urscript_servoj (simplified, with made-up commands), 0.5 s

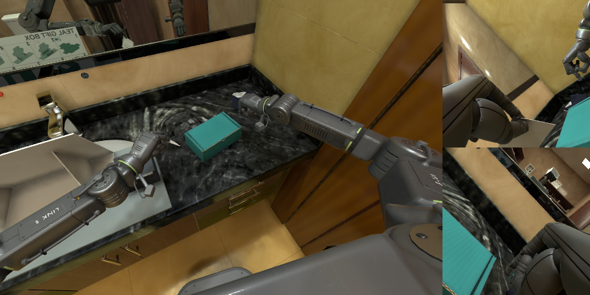R joints 48 53 -59 89 55 -22 9, 637 -235 134, 40 16 -90, 79 43 43, 0, tips 18 37 68, 15 38 104, 5 36 63, -8 34 56, -18 32 50. L joints 37 48 -66 117 -30 -22 84, 523 44 181, 59 -48 -66, -51 42 -76, 0, tips 13 -35 104, 14 -45 106, 5 -37 56, -8 -35 50, -18 -34 46. Torso joints 780. Base. Head -15 52. Camera 126 -20 623, 59 -16 -79, -26 -97 0
right: servoj([0.8297, 0.9252, -1.0382, 1.5575, 0.9586, -0.3869, 0.1598])
right: rq_move(255)
right: set_thumb([0.018, 0.037, 0.068])
right: set_index([0.015, 0.038, 0.104])
right: set_middle([0.005, 0.036, 0.063])
right: set_ring([-0.008, 0.034, 0.056])
right: set_little([-0.018, 0.032, 0.050])
left: servoj([0.6527, 0.8444, -1.1462, 2.0334, -0.5288, -0.3816, 1.4664])
left: rq_move(255)
left: set_thumb([0.013, -0.035, 0.104])
left: set_index([0.014, -0.045, 0.106])
left: set_middle([0.005, -0.037, 0.056])
left: set_ring([-0.008, -0.035, 0.050])
left: set_little([-0.018, -0.034, 0.046])
set_torso([0.780])
set_base([0.000, 0.000, 0.0000])
set_head([-0.2632, 0.9075])

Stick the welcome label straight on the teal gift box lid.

right: servoj([0.8294, 0.9262, -1.0385, 1.5582, 0.9600, -0.3855, 0.1591])
right: set_index([0.015, 0.040, 0.104])
right: set_middle([0.005, 0.037, 0.063])
right: set_little([-0.019, 0.032, 0.051])
left: servoj([0.7511, 0.5000, -1.2148, 1.7828, -0.5480, -0.5122, 1.4107])
left: set_thumb([0.015, -0.040, 0.102])
left: set_index([0.015, -0.039, 0.104])
left: set_little([-0.018, -0.034, 0.045])
set_base([0.000, 0.000, -0.0004])
